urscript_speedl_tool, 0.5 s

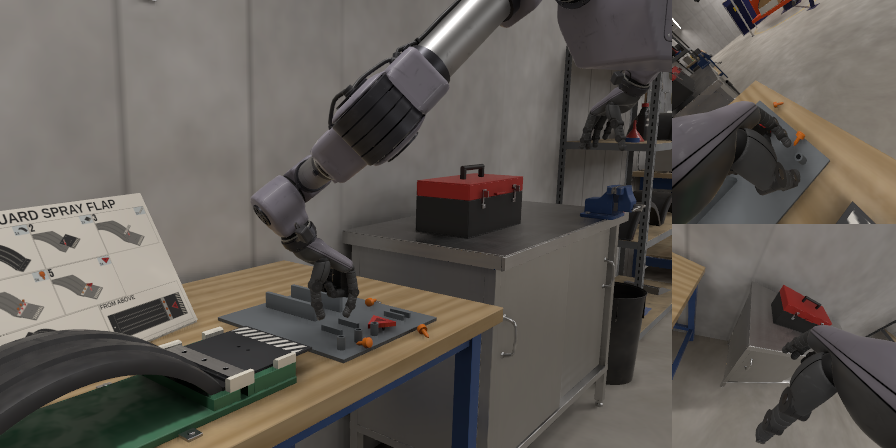R 636 50 1444, 0 100 0, -33 0 94, 96, tips 15 -12 123, 26 105 124, 5 106 125, -16 106 122, -40 102 103. L -3 336 1048, 1 99 -11, -85 -5 -52, 20, tips 15 -21 124, 22 -69 125, 5 -43 74, -11 -40 66, -27 -38 59. Base. Camera 409, 0 17 99, 100 0 0

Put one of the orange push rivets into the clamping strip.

speedl(in_tool([0.000, 0.000, 0.000, 0.00, 0.00, 0.00]), a=5) # right
rq_move(0) # right
set_thumb([0.000, 0.000, 0.000]) # right
set_index([0.000, 0.000, 0.000]) # right
set_middle([0.000, 0.000, 0.000]) # right
set_ring([0.000, 0.000, 0.000]) # right
set_little([0.000, 0.000, 0.000]) # right
speedl(in_tool([-0.029, -0.237, 0.014, -0.09, 0.23, -0.07]), a=5) # left
rq_move(218) # left
set_thumb([0.000, -0.001, 0.000]) # left
set_index([0.001, -0.009, 0.001]) # left
set_middle([0.000, 0.000, 0.003]) # left
set_ring([0.000, 0.000, 0.001]) # left
set_little([0.001, 0.000, 0.003]) # left
set_base([0.000, 0.000, 0.000])
